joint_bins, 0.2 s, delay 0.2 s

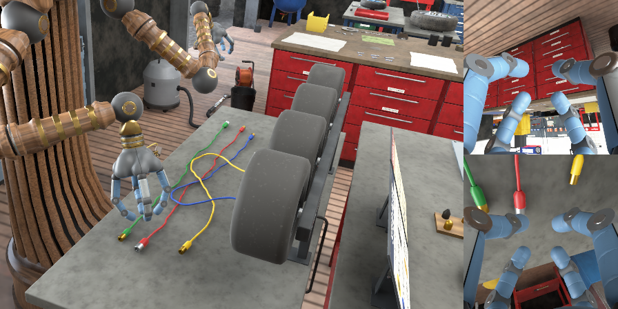R joints 82 64 -96 129 45 -98 91, 575 -423 124, 30 -21 -93, 61 -71 35, 48, tips 0 -34 179, 33 0 178, 0 33 179, -34 0 179. L joints 6 52 76 131 -32 -99 -99, 342 794 247, 27 57 -78, -92 -9 -39, 47, tips 0 33 179, 34 0 179, 0 -33 179, -34 0 179. Torso joints 323. Base. Camera 1043 -1259 829, -24 85 -47, 94 33 10

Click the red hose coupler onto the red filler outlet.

126 127 128 124 130 126 128 62 128 128 128 128 128 128 128 128 128 128 128 128 128 128 128 128 128 128 128 62 128 128 128 128 128 128 128 128 128 128 128 128 128 128 128 128
